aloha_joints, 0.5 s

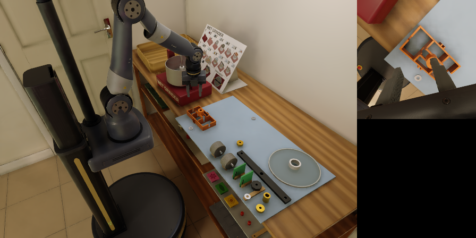R joints 0 25 104 4 50 115, 434 10 154, 2 5 -100, 89 -46 0, 46. Torso joints 515. Base. Camera -44 -858 841, 31 70 -65, 89 -46 -7
[0.007, 0.436, 1.817, 0.069, 0.866, 2.002, 0.42, 0.515, 0.000, 0.000, 0.000]

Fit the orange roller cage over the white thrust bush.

[0.078, 0.550, 1.780, 0.001, 0.811, 1.975, 0.42, 0.515, 0.000, 0.000, 0.000]
